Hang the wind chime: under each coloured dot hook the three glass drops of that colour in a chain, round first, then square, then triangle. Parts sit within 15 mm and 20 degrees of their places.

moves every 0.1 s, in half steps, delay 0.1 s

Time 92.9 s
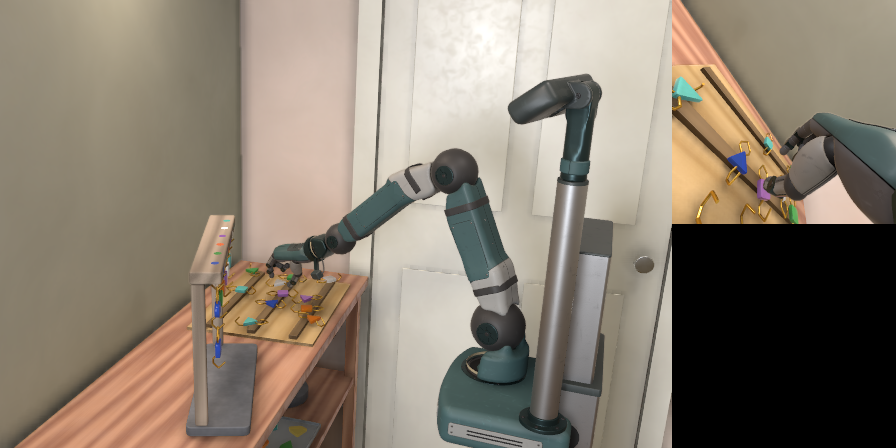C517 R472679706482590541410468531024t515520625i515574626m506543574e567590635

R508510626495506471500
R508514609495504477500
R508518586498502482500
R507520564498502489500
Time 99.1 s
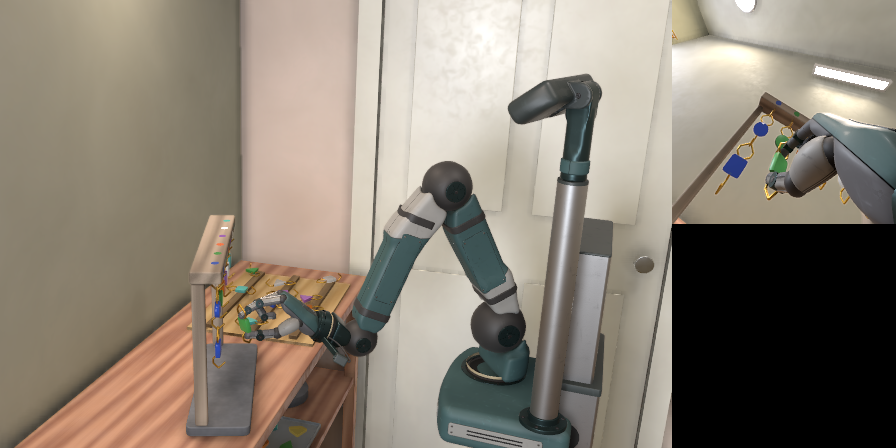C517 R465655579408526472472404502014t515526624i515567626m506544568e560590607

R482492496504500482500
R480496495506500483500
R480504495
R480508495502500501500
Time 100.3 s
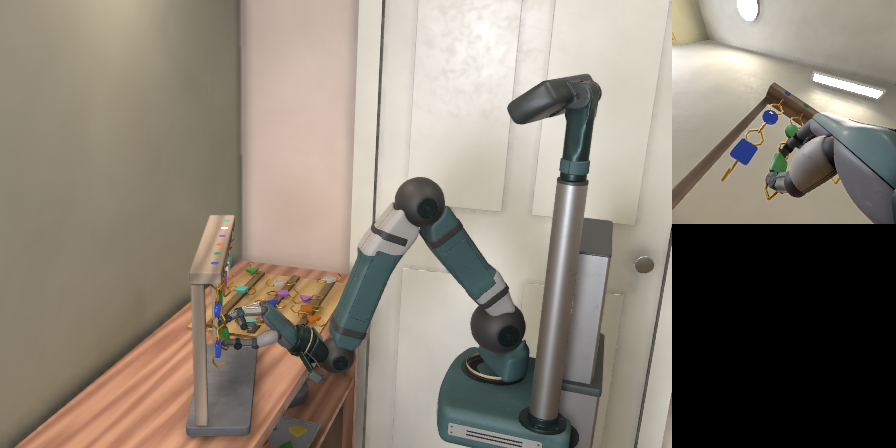C517 R455658578405516474483401501014t515526624i515567626m506544568e546598604

hold
Rt499505499
hold
hold
R500500500t500504499i501496499
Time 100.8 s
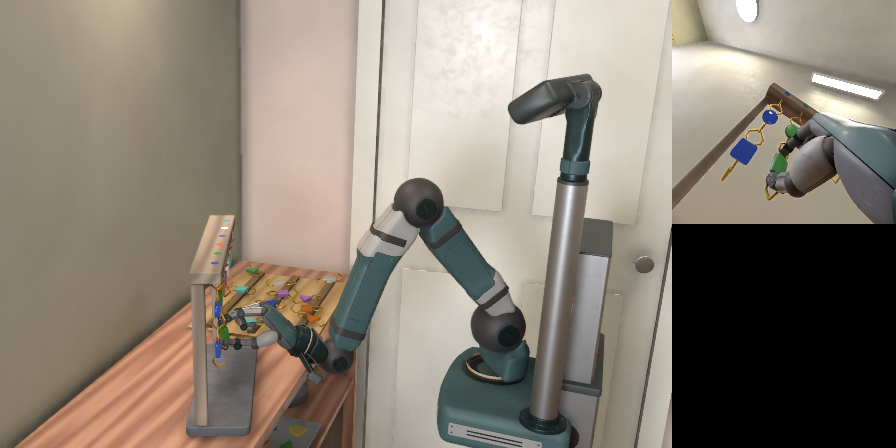C517 R455658578405516474483401501014t514526624i515567626m506544568e546598604

Rt500501500i500498500
Rt500499500i500501500
Rt501497500i500503500
Rt501496500i500504500
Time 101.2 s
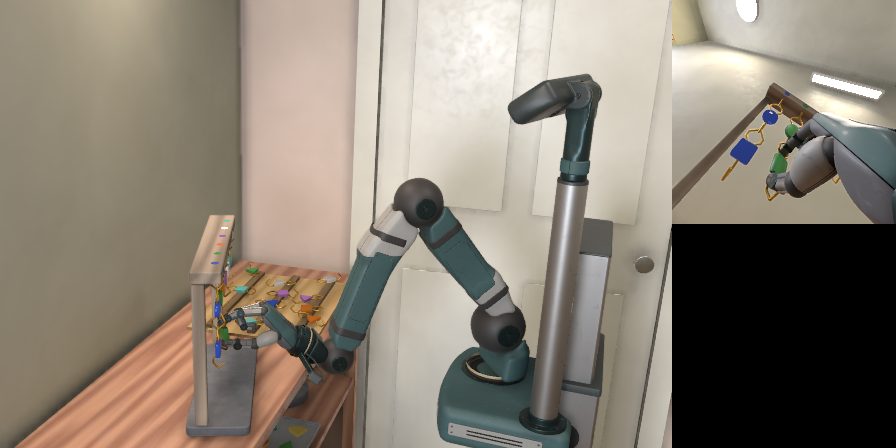C517 R455659578405516474483401501015t514525624i515567626m506544568e546598604

hold
Rt500498500
Ri500501500
hold
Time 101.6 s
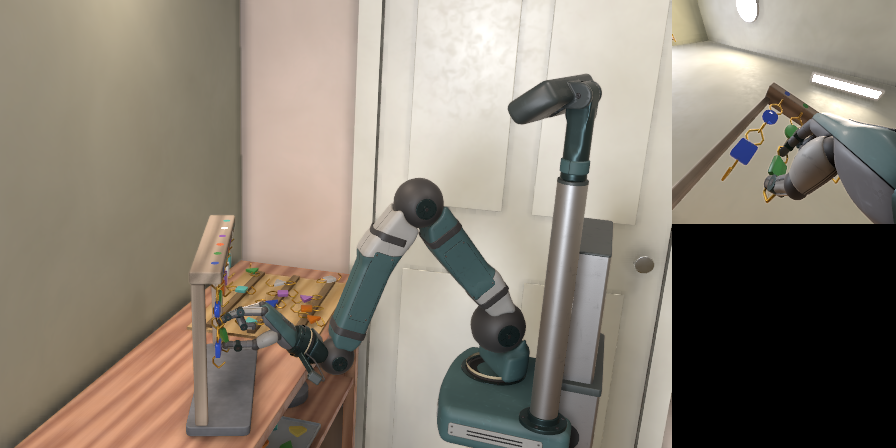C517 R455659578405516474483401501021t515522624i515571626m506544568e546598604

R509494503
R523490508t500501500
R543490515
R557494518
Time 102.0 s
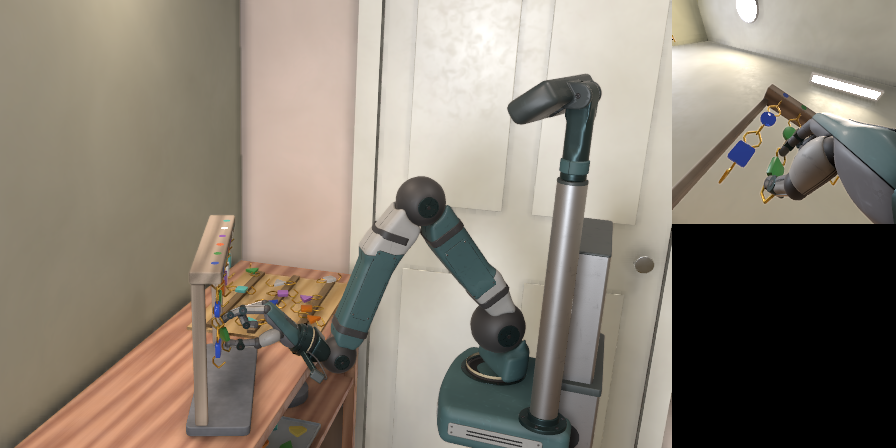C517 R458657579405516474483401501022t515521624i515571626m506544568e549596604

R558498516
R545502510i500501500m500500502
R526506505502500501500m500500504
Rm500500505
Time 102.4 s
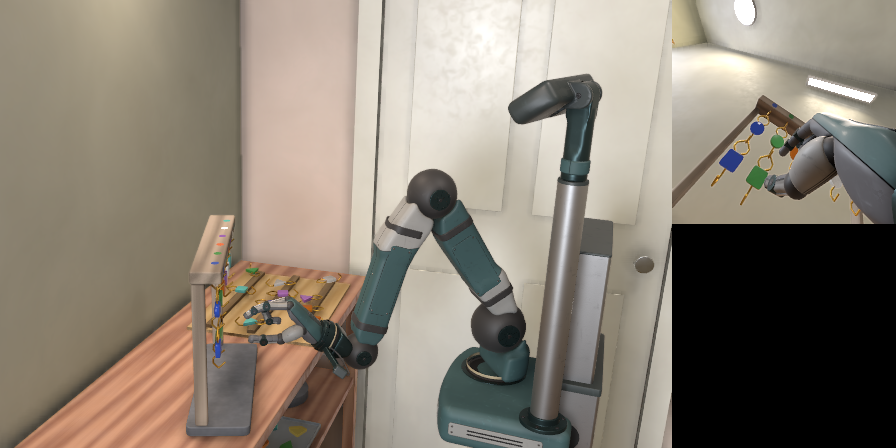C517 R468657582405516475483401501021t515522624i515572626m506544569e553594605

hold
Ri500499500
Rm500500501
R499500504498500499500
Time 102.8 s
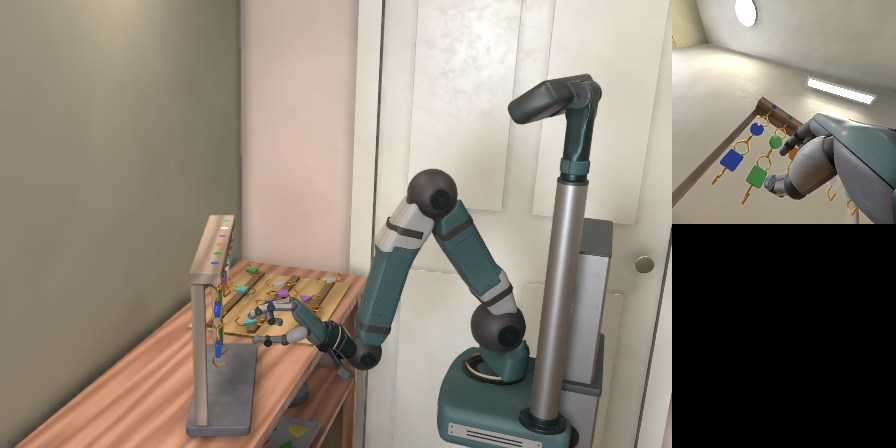C517 R469657582404516475483401500021t515522624i515572626m506544573e553594605

R495500520497504497500m500500501
R492502542494506492500
R489506568493512485500
R484508592488516479500
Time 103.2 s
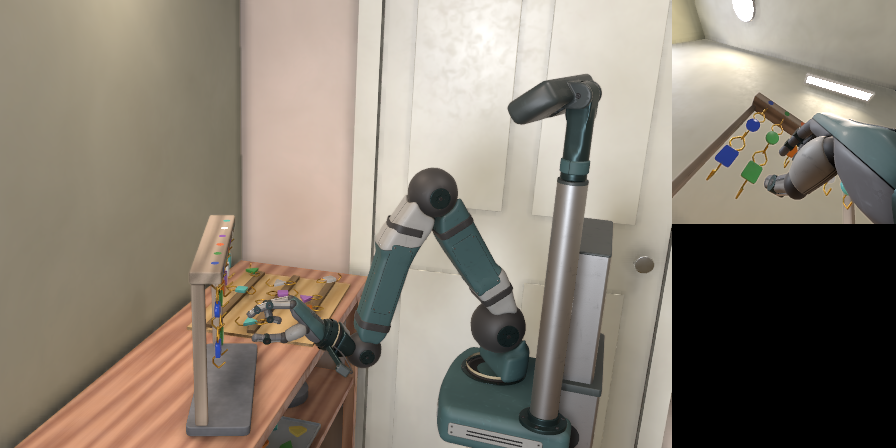C517 R468658587404519477480402504021t515522624i515572626m506544574e555593608

R482512617483520475500
R485514633479524469500
R490516643474526465500
R497516645468528463500
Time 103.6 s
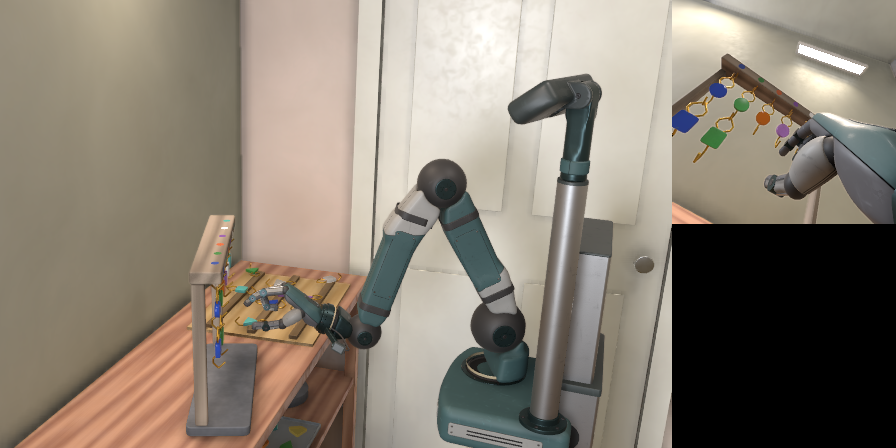C517 R464661611407535487463409520021t515522624i515572626m506544574e563589616

R508520645463530459500
R521522645458532457500
R538524643450536455500
R551528639446540453500
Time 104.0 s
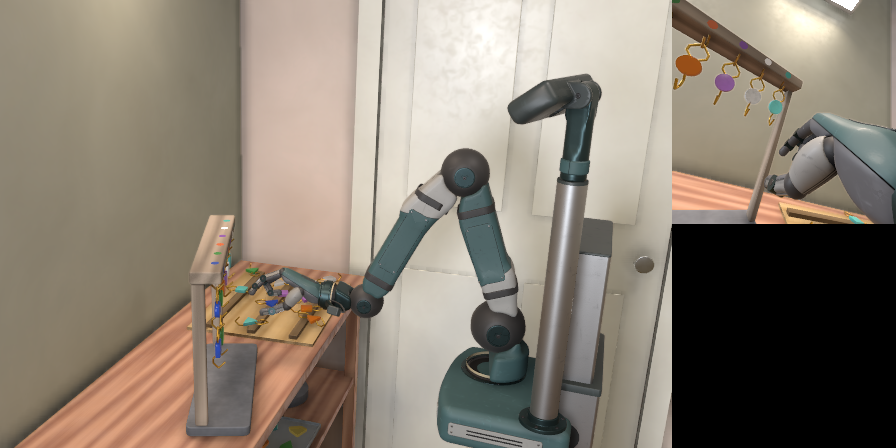C517 R466666636416554492449428546021t515522624i515572626m506544574e573586619

R558528635445542457500
R561530634446546462500
R561528634450548467500
R560528630454548473500
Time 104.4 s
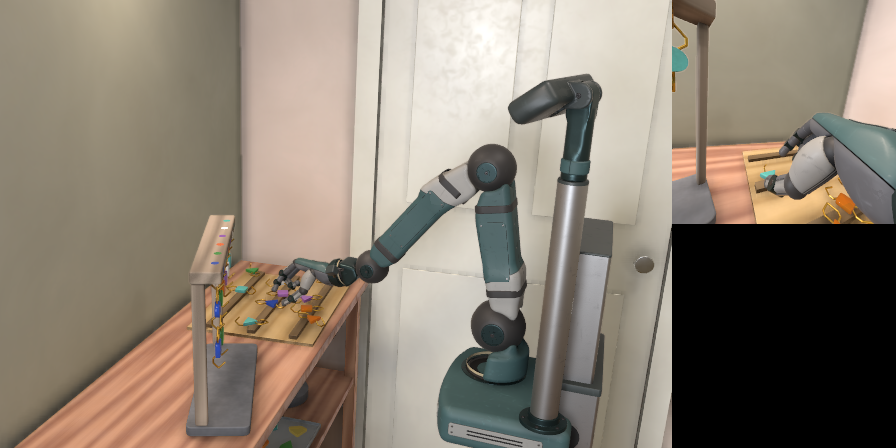C517 R477672661432573488452468582021t515522624i515572626m506544574e585583619

R556528617461544480500
R551530603469538485500
R540532580478530490500
R531536558483522494500
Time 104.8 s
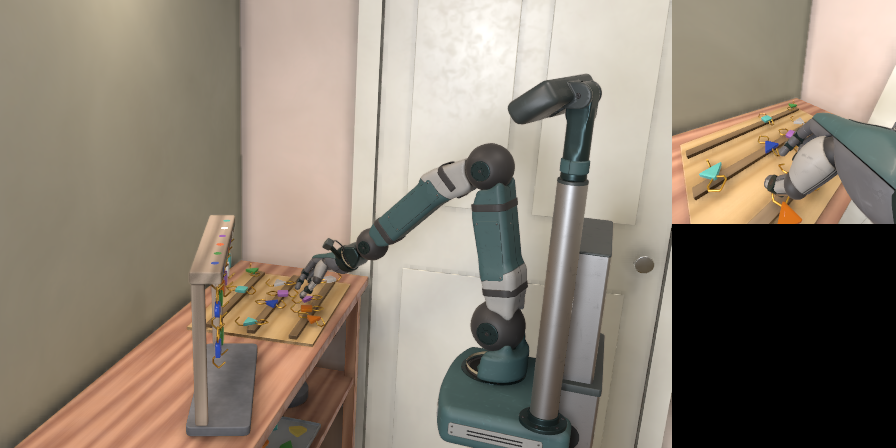C517 R487678684440578485476500597021t515522624i515572626m506544574e583584623

R518532534491512497500
R510524519497506497500
R506512508
hold
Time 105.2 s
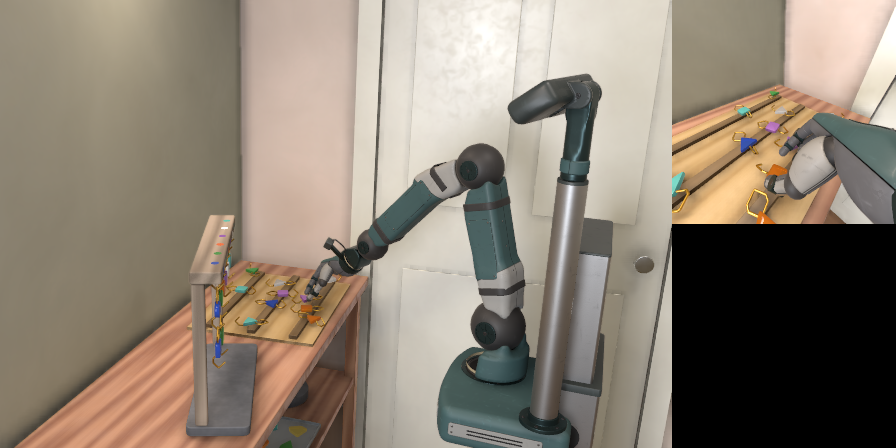C517 R491685691441579485487509599021t515522624i515572626m506544574e580585627

R501500503
hold
hold
R500502500t500499500i500501500
R498510499503496499500t500498500i500502500
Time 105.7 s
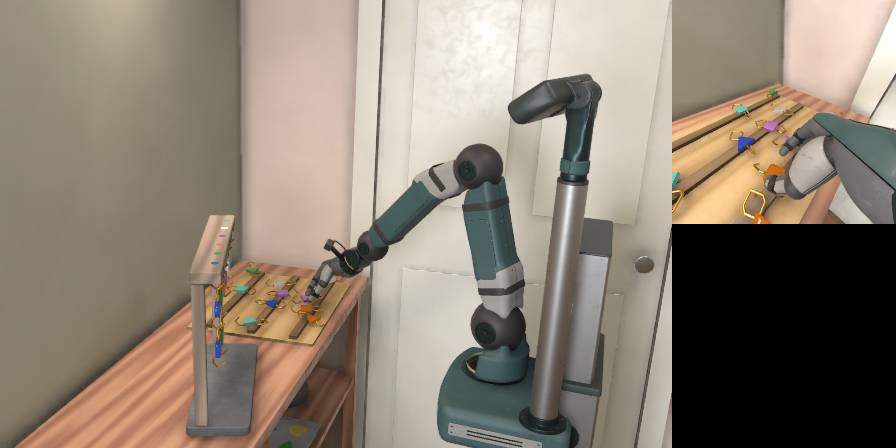C517 R492685692441579485487508599021t515522624i515572626m506544574e579585628

R496518499506494496500
R496524501506494496500
R497526501503494497500
R498524499
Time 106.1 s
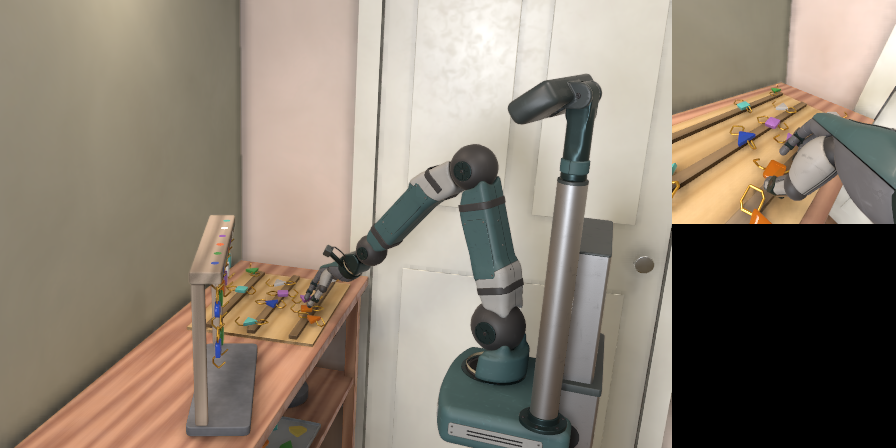C517 R491689692443581486484506598023t515520624i515574626m506544574e577586629

R498520499501498498500
R500514500
R500508500
hold
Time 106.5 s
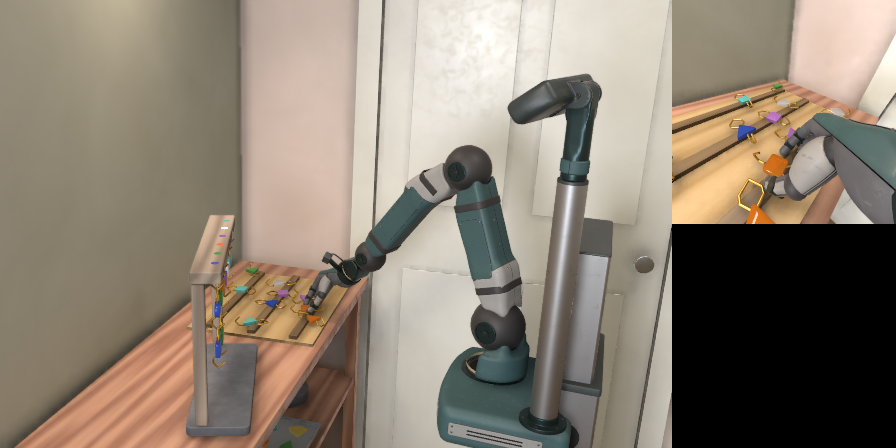C517 R491693692444582486482505598023t515521624i515574626m506544574e574587632

Rt500506500i500493500
Rt500502500i500497500
Rt500505499i500495499m500500498
Rt500505499i500496499m500500497
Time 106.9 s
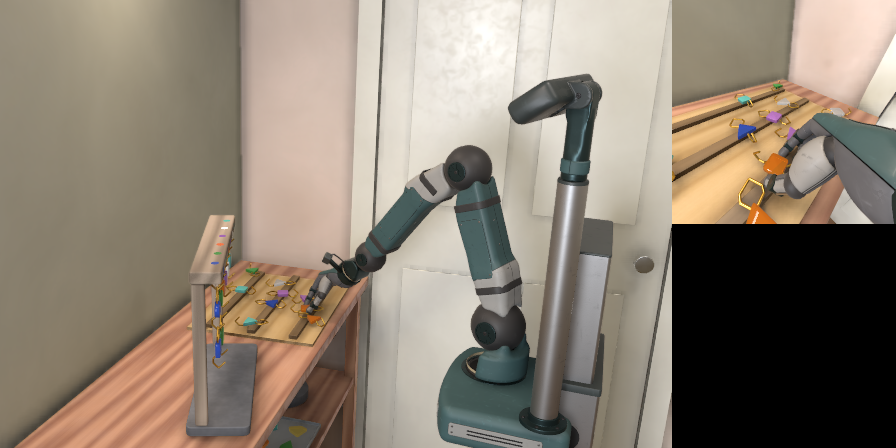C517 R491693692444582485482506598019t516523624i515569626m506544574e574587632

Ri500496499m500500497
Rm500500497
Rm500500497
Rt499503500
hold
Rm500500499
